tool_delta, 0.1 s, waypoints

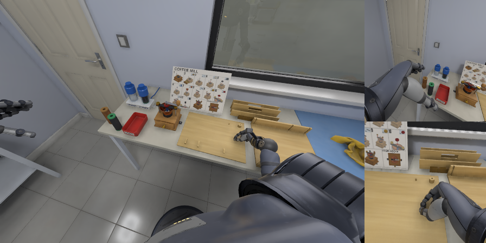R 343 650 430, -47 84 27, 50 0 86, 4, tips 15 33 124, 16 59 125, 7 44 66, -10 40 59, -21 40 53. L -470 273 250, 53 65 54, 50 28 -82, 96, tips 15 12 123, 21 -106 124, 4 -106 125, -13 -107 122, -28 -104 102. Base. Head -24 49. Camera 674, 0 75 66, 100 0 0

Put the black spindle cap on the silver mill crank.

R506500491500500500496t501511497i502488496m500500498r500501499l500501499 L500500500 B500500499 E504500
